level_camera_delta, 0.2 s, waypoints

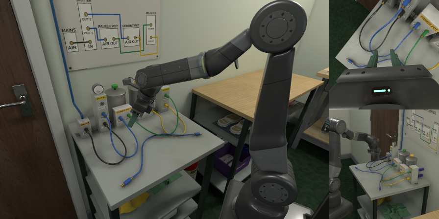R -117 418 649, -43 90 6, 14 -1 99, 34. Camera 1398, 2 48 88, 100 -4 0

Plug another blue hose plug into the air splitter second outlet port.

R504502463500482500500
